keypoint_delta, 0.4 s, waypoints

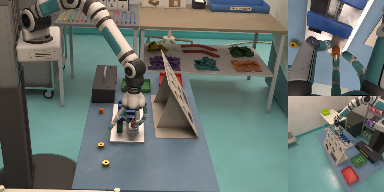R -11 895 1513, 0 100 0, 83 0 -55, 33, tips 0 -24 147, 113 -36 129, 14 20 146, -14 20 147, -113 -37 129. Base. Camera 1802, 2 45 89, 100 -4 0

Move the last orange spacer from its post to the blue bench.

R500499500511500493488500509t500509500i500500501m495493500r505493500l500501500 B500500500
